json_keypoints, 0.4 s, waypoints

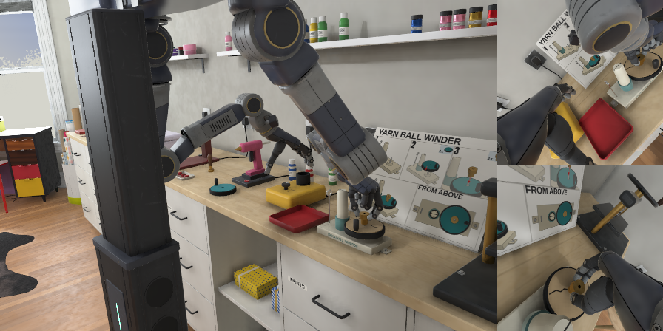R 474 -158 90, 0 0 -100, 25 -97 0, 19, tips 15 30 124, 24 63 125, 6 65 125, -10 40 59, -21 39 54. L 434 76 186, 0 0 -100, -94 35 0, 96, tips 15 26 115, 21 -120 115, 4 -121 116, -13 -121 113, -28 -116 93. Base. Camera -427 -718 522, 64 73 -26, 74 -67 -6
{"right": {"points": [473.9, -158.7, 209.5, 469.2, -139.3, 89.6, 478.9, -177.4, 89.5], "thumb": [15.1, 30.1, 124.2], "index": [24.0, 63.5, 125.1], "middle": [6.2, 65.3, 124.8], "ring": [-9.8, 40.1, 59.5], "little": [-21.2, 39.5, 53.7]}, "left": {"points": [434.3, 76.0, 306.2, 380.0, 96.8, 186.3, 488.5, 55.7, 186.1], "thumb": [15.1, 26.1, 114.8], "index": [20.9, -119.6, 115.3], "middle": [3.9, -120.8, 116.3], "ring": [-12.5, -121.1, 112.6], "little": [-27.9, -116.0, 93.3]}, "base": [0.0, 0.0, 0.000]}

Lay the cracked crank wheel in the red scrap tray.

{"right": {"points": [476.1, -159.4, 210.0, 464.7, -153.5, 90.1, 486.2, -164.8, 89.9], "thumb": [16.0, 45.6, 119.3], "index": [22.9, 57.2, 123.2], "middle": [6.4, 59.0, 122.4], "ring": [-9.8, 40.7, 57.7], "little": [-21.2, 40.5, 51.7]}, "left": {"points": [434.4, 75.2, 306.0, 380.1, 96.1, 186.1, 488.6, 55.1, 185.9], "thumb": [15.1, 26.3, 114.7], "index": [20.9, -119.7, 115.2], "middle": [3.9, -121.0, 116.2], "ring": [-12.6, -121.4, 112.2], "little": [-28.1, -117.4, 91.9]}, "base": [0.1, -0.1, 0.000]}
